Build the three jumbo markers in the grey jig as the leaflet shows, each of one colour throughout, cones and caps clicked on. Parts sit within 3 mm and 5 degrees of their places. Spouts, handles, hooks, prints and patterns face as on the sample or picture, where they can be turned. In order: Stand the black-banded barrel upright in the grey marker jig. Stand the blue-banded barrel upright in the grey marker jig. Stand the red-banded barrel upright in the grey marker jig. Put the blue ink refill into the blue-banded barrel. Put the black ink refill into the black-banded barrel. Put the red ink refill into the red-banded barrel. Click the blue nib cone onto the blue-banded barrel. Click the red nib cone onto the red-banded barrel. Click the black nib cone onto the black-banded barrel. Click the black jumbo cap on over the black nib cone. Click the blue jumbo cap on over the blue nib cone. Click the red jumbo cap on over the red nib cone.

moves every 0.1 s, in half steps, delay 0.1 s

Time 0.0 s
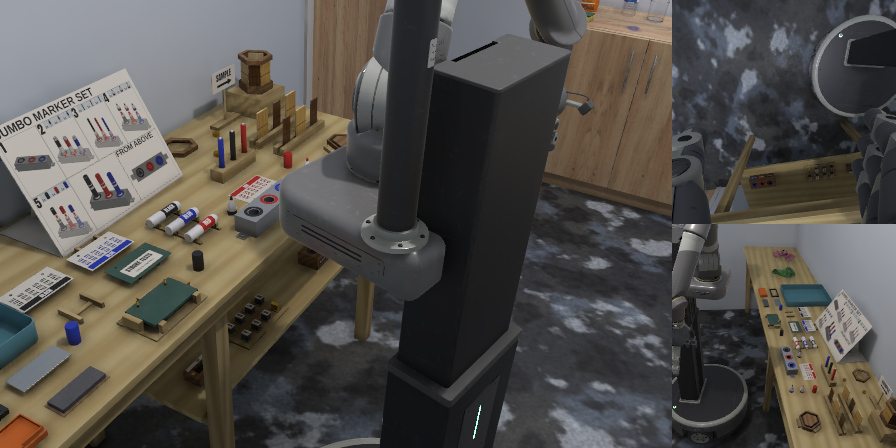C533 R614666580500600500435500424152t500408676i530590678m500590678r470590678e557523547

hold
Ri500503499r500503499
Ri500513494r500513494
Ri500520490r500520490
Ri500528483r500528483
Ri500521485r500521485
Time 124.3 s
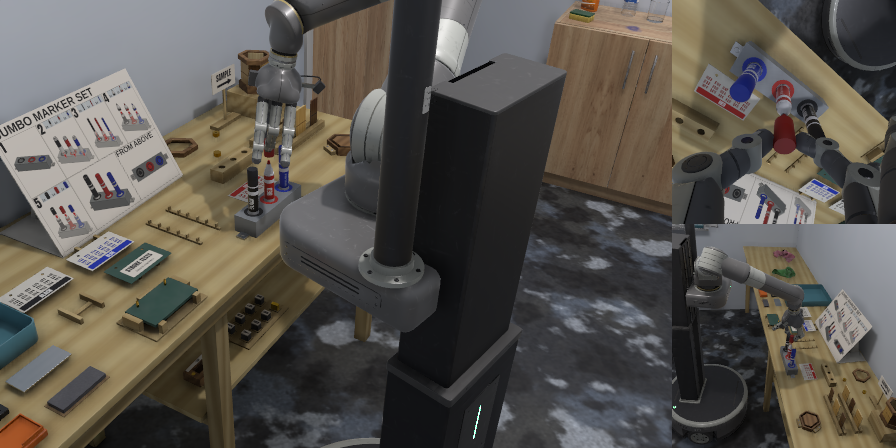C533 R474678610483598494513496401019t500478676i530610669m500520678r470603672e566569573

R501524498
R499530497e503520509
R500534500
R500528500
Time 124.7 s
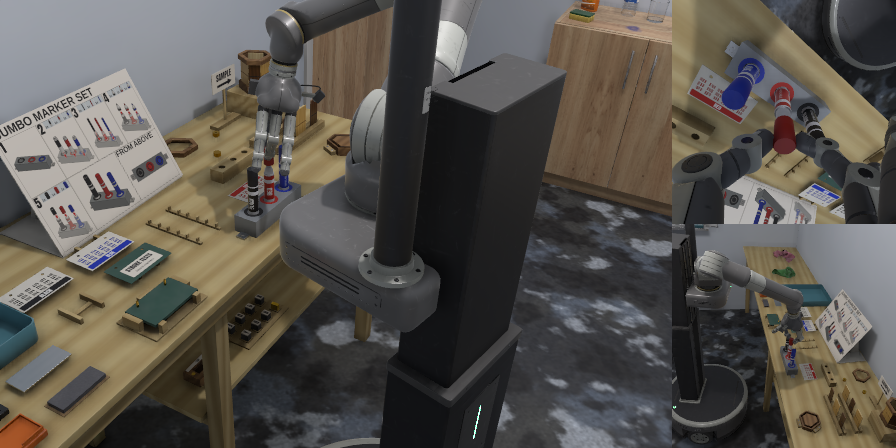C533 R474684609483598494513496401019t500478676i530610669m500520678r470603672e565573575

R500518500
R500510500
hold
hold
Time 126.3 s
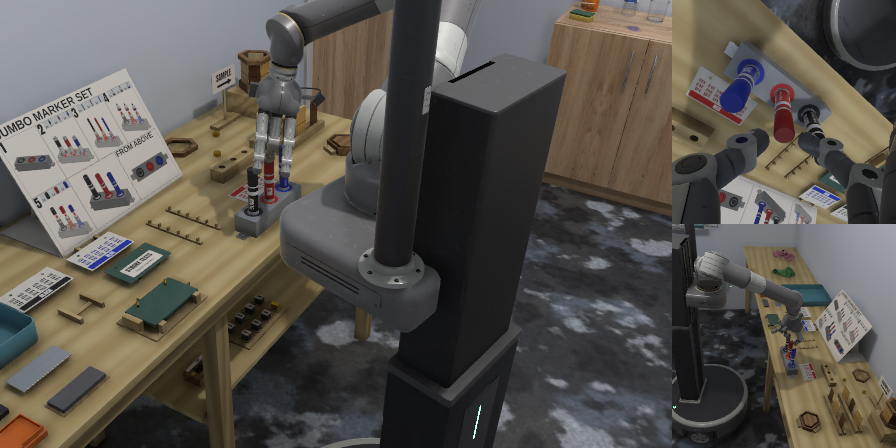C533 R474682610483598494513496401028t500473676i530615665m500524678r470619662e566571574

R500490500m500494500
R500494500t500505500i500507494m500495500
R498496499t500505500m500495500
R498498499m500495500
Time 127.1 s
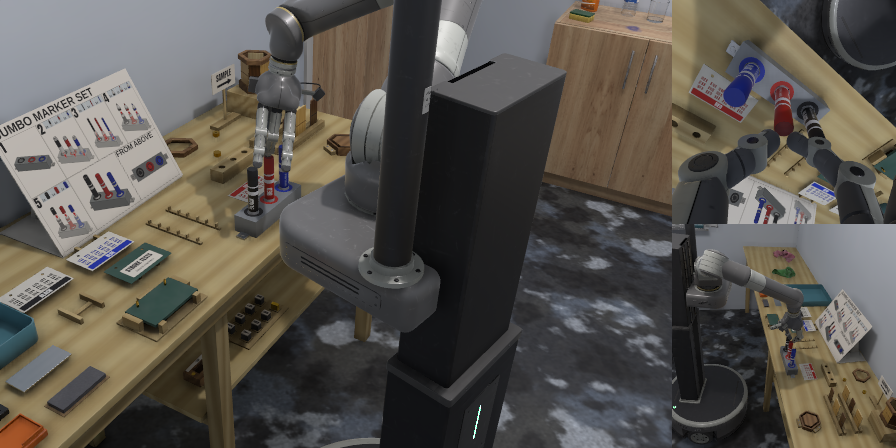C533 R474681609483598494513496401003t500485676i530625657m500512678r470625656e566570574

R503506499t500505500m500495500
R503508499t500505500
R501512498t500502499m500495498r500500501
R498518499t500504498i500495505m500492497r500495504
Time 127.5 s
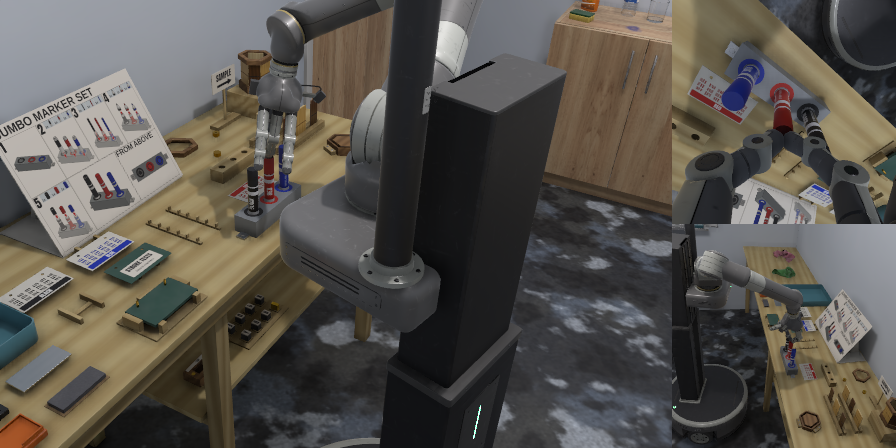C533 R474682609483598494513496401000t500488676i530625657m500508678r470625656e566571574

R498526499t500503498i500493506m500495498r500493506
R499532502500500500500t500513495m500483493r500493506
R500534500t500522490i500494505m500471485r500493505e502524511
R500534500t500527486i500492506m500465480r500492506
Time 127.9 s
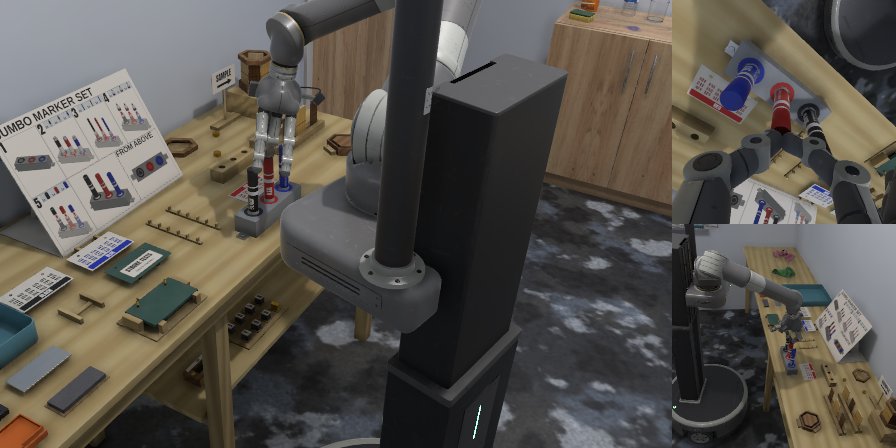C533 R474683609482598495513497401000t500488676i530618663m500506675r470617663e566572575

Ri500492506r500492506
Rt500525487i500494504r500492505
Ri500494504r500492505
Ri500495503r500492505
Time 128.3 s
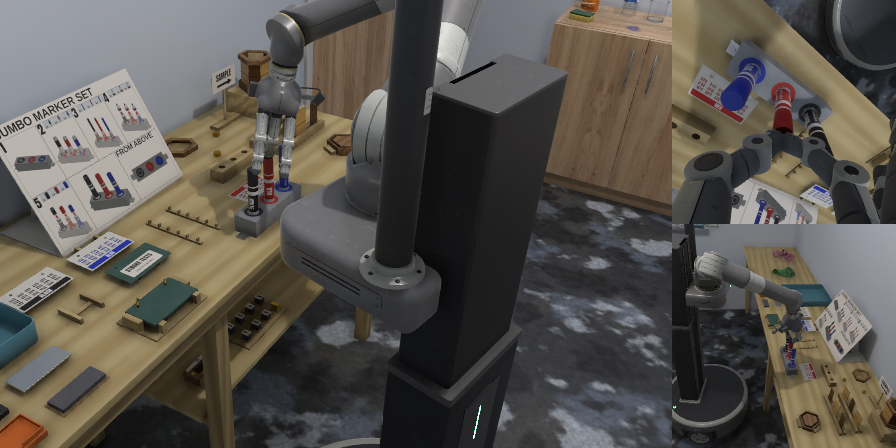C533 R474683609482598495513498401000t500488675i530609669m500505675r470607670e566572575

R501524498i500495503r500492505
R501512498t500524488m500467482r500493504
R500492500t500512493i500503498m500481490r500502499
R498470503t500489499i500513491m500510500r500515491
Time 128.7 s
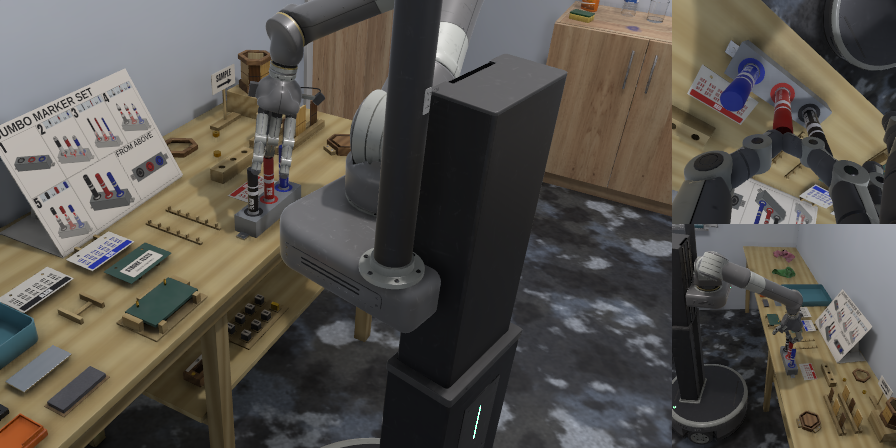C533 R474683609483598495513497401000t500488675i530605672m500505676r470600674e566572575

R488448511t500478500i500514490m500530502r500516490
R477440520t500480501i500513490m500533503r500515490
R462440532t500479501i500510492r500511492
R452440542r500509492e458496512
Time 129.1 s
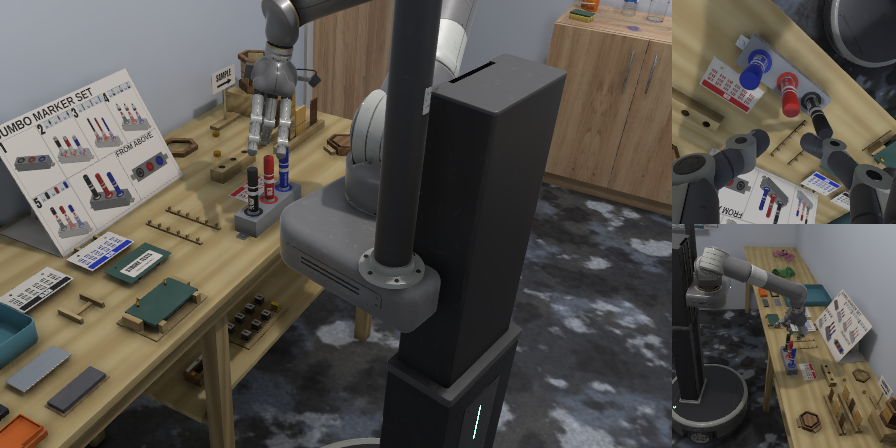C533 R470672613482598494513496401038t500470675i530620661m500532678r470617663e564568573

R445440545e451500515
R444442547m500501500r500504497e445498514
R447444546r500503497e443496512
R452448542r500504496e447498510
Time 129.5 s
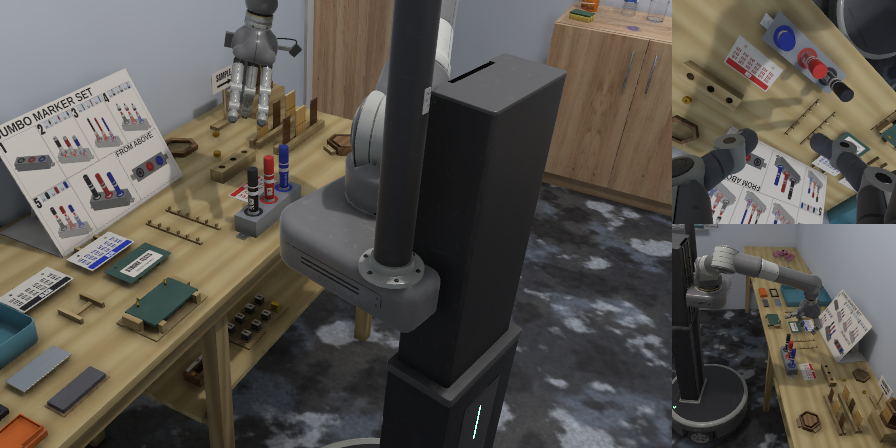C533 R457657624483598494513496401054t500460676i530625657m500538678r470623659e550567577

R464460531r500502498e459500506
R478476519
R489488509
hold
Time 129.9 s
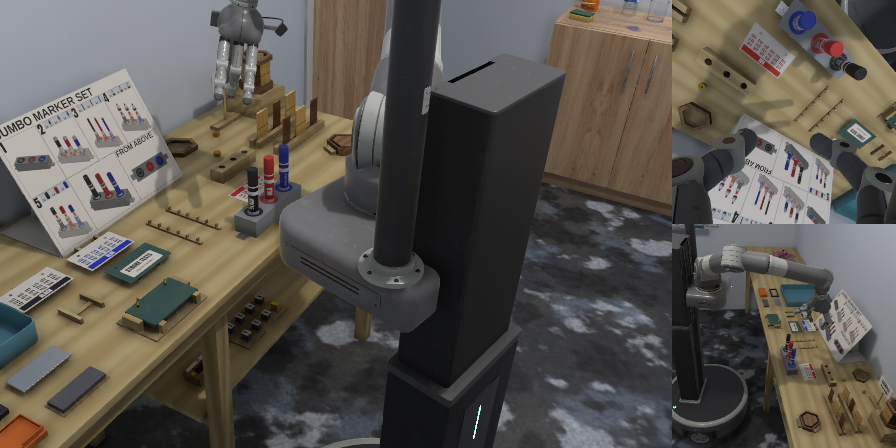C533 R451651629483598494513496401055t500460676i530625657m500538678r470625657e543567578

hold
hold
hold
hold
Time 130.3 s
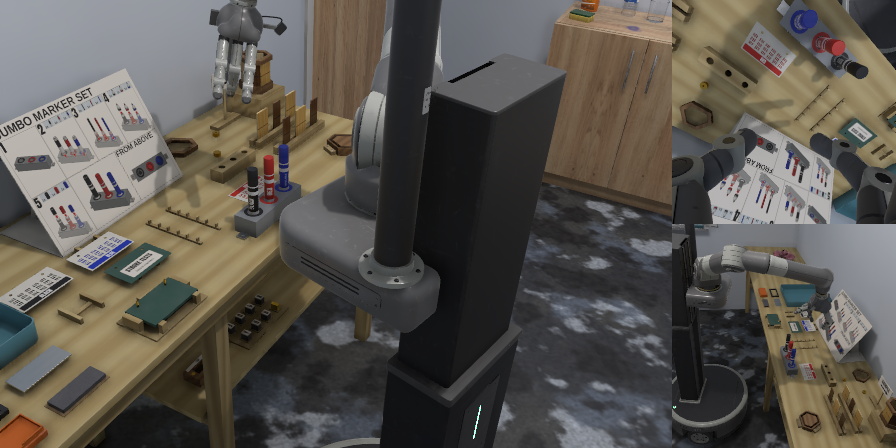C533 R451651629483598494513496401055t500460676i530625657m500538678r470625657e544567578

hold
hold
hold
hold
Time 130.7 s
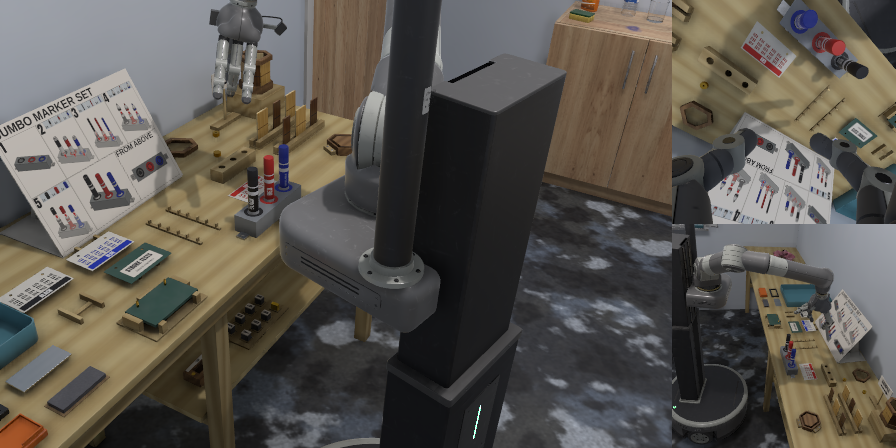C533 R451651629482598494513496401055t500460676i530625657m500538678r470625657e544567578

hold
hold
hold
hold
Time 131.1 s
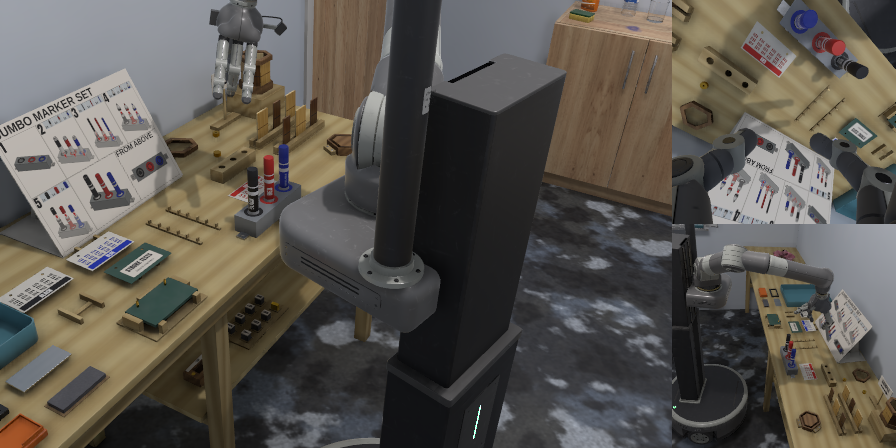C533 R451651629482598494513496401055t500460676i530625657m500538678r470625657e544567578

done
